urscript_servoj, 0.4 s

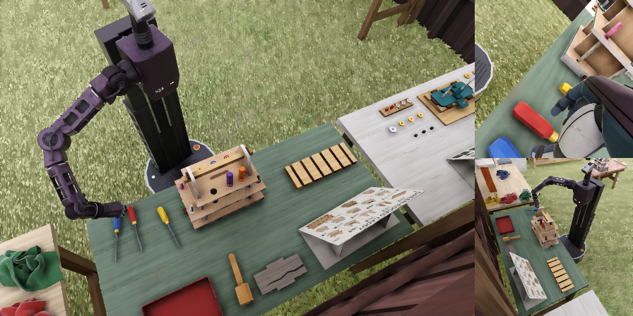R joints 16 79 -44 71 -50 65 74, 341 -448 80, 0 0 -100, 28 96 0, 27, tips 13 12 105, 13 67 106, 6 36 62, -8 34 55, -18 33 50. Torso joints 766. Base. Camera 982 -358 1300, -37 33 -87, 65 76 1
servoj([0.2847, 1.3797, -0.7710, 1.2326, -0.8775, 1.1367, 1.2865])
rq_move(171)
set_thumb([0.013, 0.012, 0.105])
set_index([0.013, 0.067, 0.106])
set_middle([0.006, 0.036, 0.062])
set_ring([-0.008, 0.034, 0.055])
set_little([-0.018, 0.033, 0.050])
set_torso([0.766])
set_base([0.000, 0.000, 0.0000])

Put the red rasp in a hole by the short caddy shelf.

servoj([0.2125, 1.3593, -0.8009, 1.3443, -0.8809, 0.9709, 1.3155])
rq_move(170)
set_middle([0.006, 0.037, 0.061])
set_little([-0.018, 0.033, 0.049])
